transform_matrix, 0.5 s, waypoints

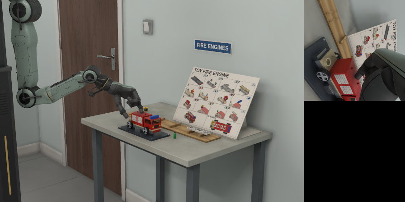R 398 -376 100, 5 -64 -77, 100 0 7, 44, tips 20 13 149, 18 101 150, 8 53 89, -13 48 80. Base. Camera -820 -1955 648, 63 74 -24, 76 -65 0
matrix: 0.046 0.998 0.050 0.398 0.769 -0.003 -0.640 -0.376 -0.638 0.068 -0.767 0.100; gripper: 0.044; thumb: 0.020 0.013 0.149; index: 0.018 0.101 0.150; middle: 0.008 0.053 0.089; ring: -0.013 0.048 0.080
base: 0.000 0.000 0.000

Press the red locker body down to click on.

matrix: 0.002 1.000 -0.001 0.398 0.791 -0.002 -0.612 -0.377 -0.612 0.000 -0.791 0.095; gripper: 0.042; thumb: 0.019 0.014 0.148; index: 0.023 0.096 0.151; ring: -0.013 0.048 0.079
